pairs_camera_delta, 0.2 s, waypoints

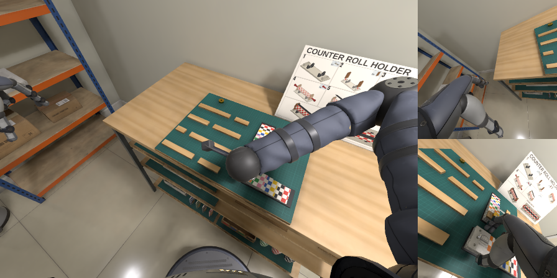R 121 101 567, 3 63 77, 53 -66 52, 62, tips 15 8 125, 24 85 125, 7 85 125, -10 41 61, -22 40 54. L -436 -52 410, 0 63 78, 6 78 -63, 96, tips 15 12 123, 23 -106 124, 6 -106 125, -10 -40 67, -21 -39 60. Base. Head -3 51. Camera 557, 0 -63 -78

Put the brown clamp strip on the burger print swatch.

R: position x=+0 y=-11 z=-13 grip=+1 thumb thumb_x=+0 thumb_y=+0 thumb_z=+0 index index_x=+0 index_y=+0 index_z=+0 middle middle_x=+0 middle_y=+0 middle_z=+0 ring ring_x=+0 ring_y=-1 ring_z=+5 little little_x=+1 little_y=-1 little_z=+4 | L: position x=+0 y=+0 z=+0 thumb thumb_x=+0 thumb_y=+0 thumb_z=+0 index index_x=-1 index_y=+0 index_z=+0 middle middle_x=+0 middle_y=+0 middle_z=+0 ring ring_x=+0 ring_y=+0 ring_z=+0 little little_x=+0 little_y=+0 little_z=+0 | base forward=+0 left=+0 turn_left=+0.0
